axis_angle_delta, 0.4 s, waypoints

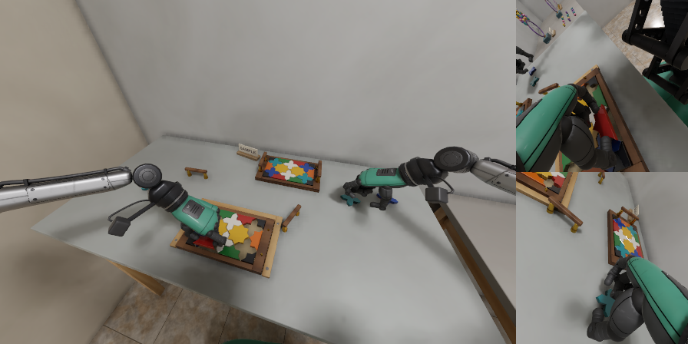R 508 -257 57, 0 0 -100, 51 86 1, 24, tips 17 20 107, 16 74 107, 6 44 74, -10 40 66, -21 39 59. L 356 172 33, 0 1 -100, 18 98 1, 25, tips 16 -20 107, 16 -74 108, 7 -45 63, -10 -42 56, -22 -42 51. Base. Head 6 33. Camera 152 9 467, 75 9 -66, 10 -99 -2

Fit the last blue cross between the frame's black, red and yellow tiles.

right position: 5.7 -10.2 -1.7; rotation: 0.00 0.00 -1.00 37.7; thumb: -0.1 0.0 0.0; index: 0.0 0.0 0.0; middle: 0.0 0.0 0.0; ring: 0.0 0.0 -0.1; little: 0.0 0.0 0.0
left position: 0.0 -0.5 -0.3; rotation: -0.83 -0.52 0.19 0.4; gripper: 1.0; thumb: 0.0 -1.0 -0.2; index: 0.2 0.8 -0.3; middle: 0.0 0.0 0.0; ring: 0.0 0.0 0.0; little: 0.0 0.0 0.0
base: 0.0 0.0 0.0
head: -0.1 0.0
